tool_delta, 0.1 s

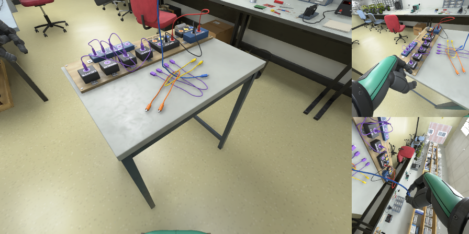R -15 69 483, 71 47 53, -60 0 80, 1, tips 14 35 123, 16 58 125, 7 45 63, -10 43 57, -22 42 51. L -384 189 361, 46 89 0, -1 1 -100, 13, tips 15 -27 124, 15 -66 125, 6 -43 74, -10 -40 66, -21 -39 59. Base. Head 0 40. Camera 401, 0 77 64, 100 0 0

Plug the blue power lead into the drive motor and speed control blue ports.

R472509477491495496499t501505499i501494498m500500500r500500499l500500500 L500500500500500500499t500500500i500500500m500500499r500500500l500499500 B500500500 E501500
